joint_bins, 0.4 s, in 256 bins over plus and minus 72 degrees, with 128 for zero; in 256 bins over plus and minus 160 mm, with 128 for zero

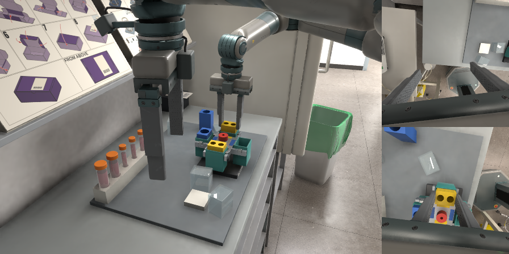R joints 103 53 -109 114 -86 79 -17, 551 -301 1033, 0 0 -100, -97 25 0, 49. L joints 122 33 -112 90 -64 87 -129, 635 203 1231, 0 0 -100, 0 -100 0, 128. Torso joints 787. Base. Camera 524 620 1484, 15 -88 -45, -99 -16 -2

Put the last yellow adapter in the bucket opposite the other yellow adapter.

127 128 128 128 127 127 128 86 128 128 128 128 128 128 128 255 128 128 128 128
